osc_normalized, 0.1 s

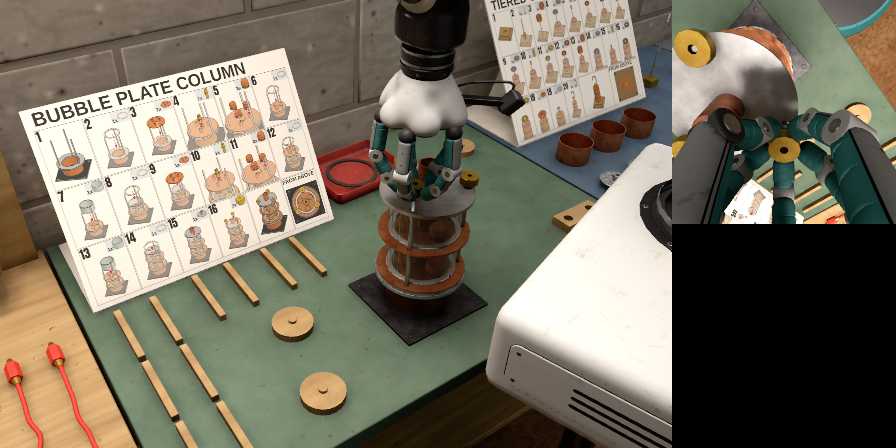R 396 -43 235, 0 0 -100, 39 92 0, 21, tips 0 -18 147, 18 -6 147, 11 15 146, -11 15 147, -17 -6 147. Base. Camera 38 544 679, 51 -62 -60, -77 -64 0

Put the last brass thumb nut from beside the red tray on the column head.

[0.002, -0.001, -0.013, 0.000, 0.000, 0.000, 0.92, 0.000, 0.000, 0.000, 0.000, 0.000, 0.000, 0.000, 0.000, 0.000, 0.000, 0.000, 0.000, 0.000, 0.000, 0.000, 0.000, 0.000, 0.000]
